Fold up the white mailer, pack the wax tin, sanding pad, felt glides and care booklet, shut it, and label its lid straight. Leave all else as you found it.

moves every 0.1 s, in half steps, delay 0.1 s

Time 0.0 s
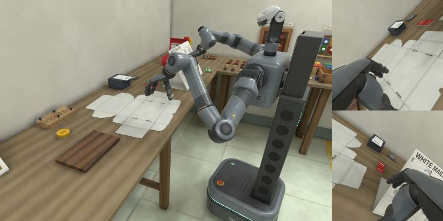C528 R541610600501600500418501558096t517487622i529606624m506607625r482607621e624574649 L495613504500600500581500442096t517513622i529394623m506393625r482393621e560627444

hold
R500496500 L500496500
R500484500e500486500 L500486500e500486500
R500470500e500470500 L500470500e502470500
R502458500e500458500 L502458500e500458500
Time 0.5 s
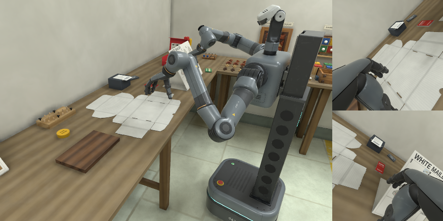C528 R541608600501600500418501558096t517487622i529606624m506607625r482607621e624572649 L495610504500600500581500442096t517513622i529394623m506393625r482393621e560625444

R502450500e500454500 L502448500e496454501
R500446500e500452500 L500446500e494452501
R500454500e500456500 L500454500e498454500
R500458500e500458500 L500458500e500458500
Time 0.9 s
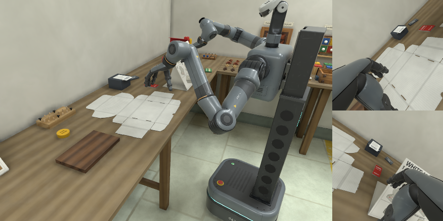C528 R541597600501600500418500558096t517487622i529606624m506607625r482607621e624562649 L495599504500600500581500442096t517513622i529394623m506393625r482393621e559615444

R500460500e500458500 L500458500e500458500
R500458500e500458500 L500458500e500458500
R500458500e500458500 L500458500e500458500
R500460500e500460500 L500460500e502460500
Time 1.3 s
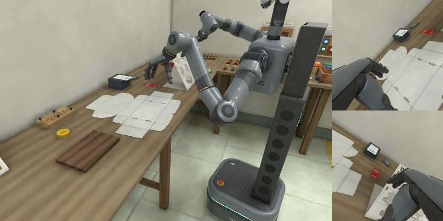C528 R541588600501600500418501558096t517487622i529606624m506607625r482607621e624553649 L495590504500600500581500442096t517513622i529394623m506393625r482393621e559606444

R500460500e500460500 L500460500e502460500
R500464500e500460500 L500464500e504462499
R500474500e500466502 L500474500e508468498
R502488500 L502488500
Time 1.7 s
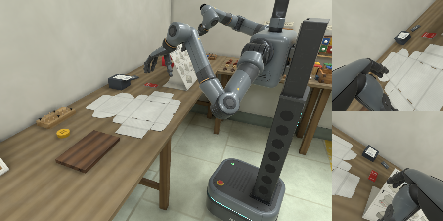C528 R541579600501600500418501558096t517487622i529606624m506607625r482607621e624544649 L495582504500600500581500442096t517513622i529394623m506393625r482393621e559597444

hold
hold
hold
hold
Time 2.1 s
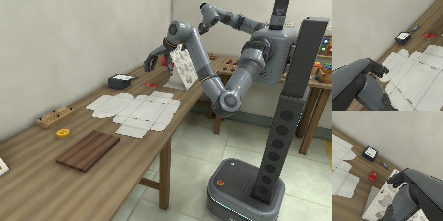C528 R541579600501600500418501558096t517487622i529606623m506607625r482607621e624542649 L495581504500600500581500442096t517513622i529394623m506393625r482393621e560595444

hold
B499500504
B498500511
R500500500 L500500500 B496500520
B494500529
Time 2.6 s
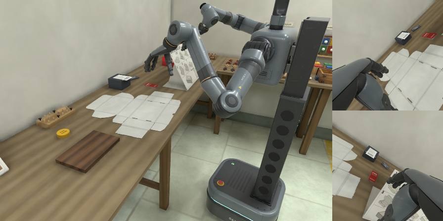C528 R541579599501600500418501557096t517487622i529606623m506607625r482607621e623542648 L495581503500600499582500442096t517513622i529394623m506393625r482393621e561595443

R499498496 B492500537
L501498496 B491500544
B490499550
B488499556
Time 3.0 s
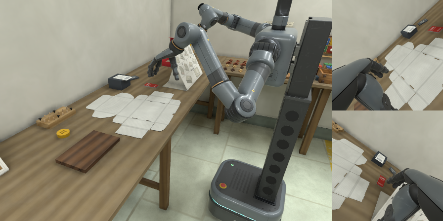C528 R536579585501600500412501548096t517487622i529606623m506607625r482607621e613542644 L502581485500600499588500452096t517513622i529394623m506393625r482393621e573595433

B487499562
R502498498 B486499567
L502498498 B485499572
R500500498 L502500498 B484499576
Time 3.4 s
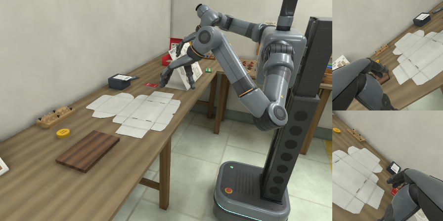C528 R532579565501600500406501533096t517487622i529606623m506607625r482607621e597542633 L514581461500600500594499466096t517513622i529394623m506393625r482393621e597595418

B483499579
B483499581
B483498582
L502498501 B483498583
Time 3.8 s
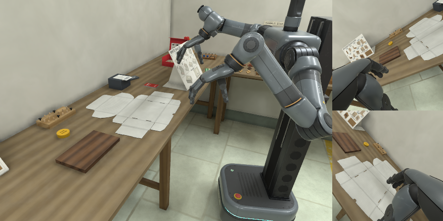C528 R534579530501600500400501507096t517487622i529606623m506607625r482607621e580542615 L544581425500600500600500492096t517513622i529394623m506393625r482393621e630595407

B483498582
B483498579
B483498577
B484499574
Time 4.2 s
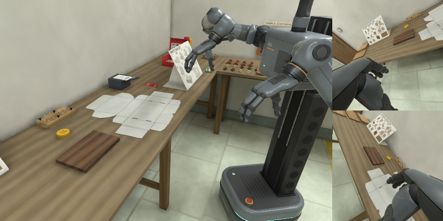C528 R543579499501600501402501482096t517487622i529606623m506607625r482607621e566542592 L580581399500600500598500517096t517513622i529394623m506393625r482393621e668595404

B485499570
B486499566
B487499562
B489499556
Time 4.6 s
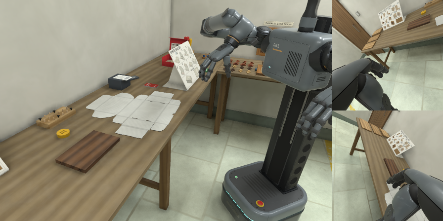C528 R558579474500600501408501461096t517487622i529606623m506607625r482607621e560542571 L615581385500600500592500538096t517513622i529394623m506393625r482393621e700595408

R500500503 L499500501 B490499549
B491499542
B493499534
L497498502 B495499527
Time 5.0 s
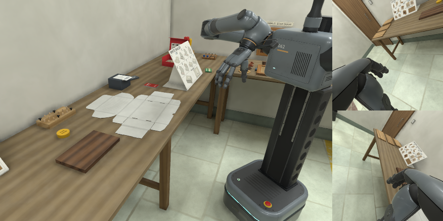C528 R571579459500600501415501447096t517487622i529606623m506607625r482607621e558542555 L641581380500600500585500552096t517513622i529394623m506393625r482393621e722595416

R498500501 B496499519
R497500502 B497499511
L498500501 B500499504
B507499500
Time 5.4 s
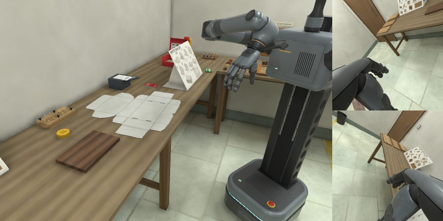C528 R577579454500600501418501442096t517487622i529606623m506607625r482607621e558542549 L651581379500600500582500557096t517513622i529394623m506393625r482393621e730595420

B516499500
L493502497 B525499502
B533500505
B541500507
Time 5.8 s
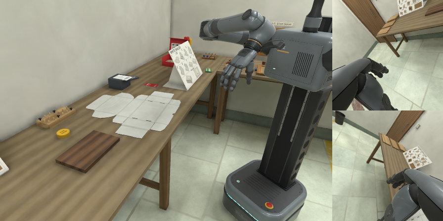C528 R573578453500600500418500443096t517487622i529606624m506607625r482607621e554542547 L647581377500600500583500556096t517513622i529394623m506393625r482393621e724595416

B548500506
B554500505
B560501505
B564501505
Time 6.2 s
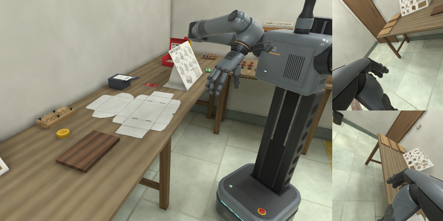C528 R555578440500600500418500443096t517487622i529606623m506607625r482607621e537542535 L629581364500600500582500557096t517513622i529394623m506393625r482393621e708595404

B566501504
B568501502
B569501502
B568501501
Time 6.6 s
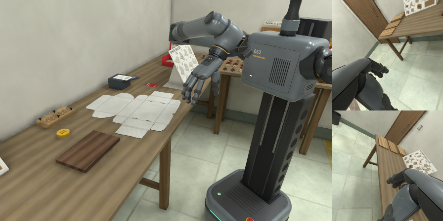C528 R531579422500600501418501442096t517487622i529606623m506607625r482607621e513542517 L606581347500600500582500557096t517513622i529394623m506393625r482393621e685595388

B566501500
B563501500
B559501499
B553500499
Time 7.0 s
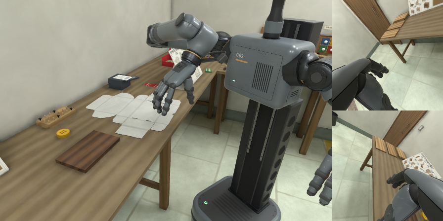C528 R507579405500600501419501442096t517487622i529606623m506607625r482607621e489542500 L583581330501600500582499558096t517513622i529394623m506393625r482393621e661595371

B547500498
B540500499
B532500500
B523500500
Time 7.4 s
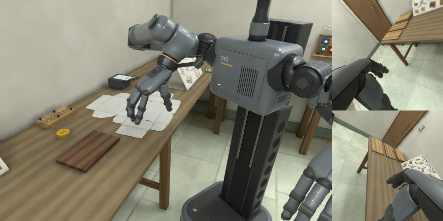C528 R490579393500600501419501442096t517487622i529606623m506607625r482607621e472542487 L565581318501600500582499558096t517513622i529394623m506393625r482393621e644595359

B514500500
B506500499
B500500495
B498500486
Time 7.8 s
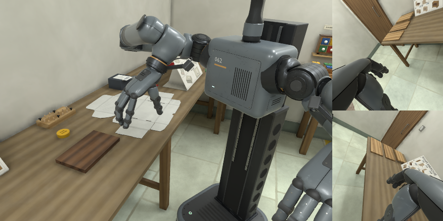C528 R484579388500600501419501442096t517487622i529606623m506607625r482607621e466542483 L559581313501600500582499558096t517513622i529394623m506393625r482393621e638595355

B497501475
R497500502 B496501464
L496500501 B494501456
L497498502 B493501449
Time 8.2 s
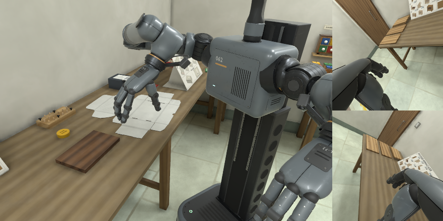C528 R481579396500600501415501447096t517487622i529606623m506607625r482607621e468542492 L551581316500600500585500552096t517513622i529394623m506393625r482393621e632595353

L500498503 B493501443
B492501437
R499500501 B491501431
L499500501 B490501426
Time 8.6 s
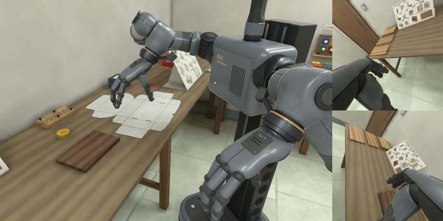C528 R474578417500600501407501463096t517487622i529606623m506607625r482607621e478542514 L529581327500600500593500537096t517513622i529394623m506393625r482393621e615595348

B490501423
B490501421
R502500501 B490501420
B490501421
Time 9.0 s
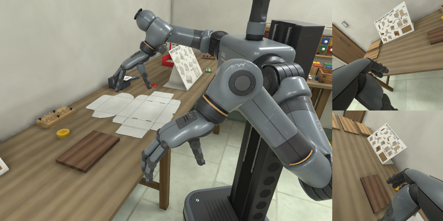C528 R471579447501600500401501485096t517487622i529606623m506607625r482607621e497542540 L503581346500600500599500514096t517513622i529394623m506393625r482393621e592595347

B490501422
B490501425
B490501428
B491501433
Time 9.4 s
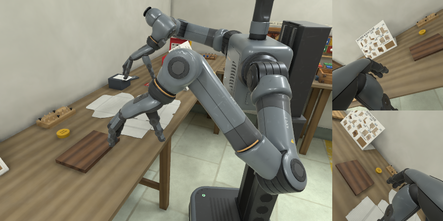C528 R474579478501600500400501509096t517487622i529606623m506607625r482607621e522542561 L481581372500600500600499490096t517513622i529394623m506393625r482393621e568595351

B493501439
B494501447
R498500498 B494501454
L500500498 B495501462
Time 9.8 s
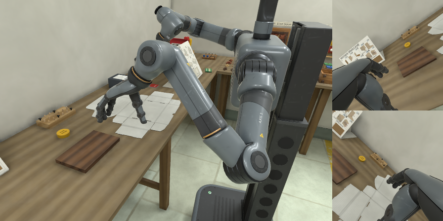C528 R482579501501600500404501528096t517487622i529606623m506607625r482607621e545542574 L469581395500600500596500472096t517513622i529394623m506393625r482393621e550595359

B496501470
R500500498 L502500498 B497501480
B499501489
R498500498 L500500496
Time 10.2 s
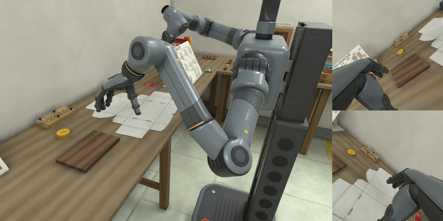C528 R488579511501600500407500537096t517487622i529606623m506607625r482607621e557542578 L465581408500600499593500462096t517513622i529394623m506393625r482393621e542595363

hold
hold
hold
hold
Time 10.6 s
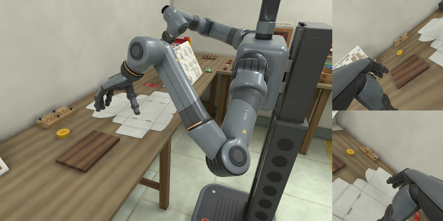C528 R488579511501600500407501537096t517487622i529606623m506607625r482607621e558542578 L465581408500600500593500462096t517513622i529394623m506393625r482393621e542595364

B500500500
R502502494496500498500
R504506486490500496500
R508510478482500496500
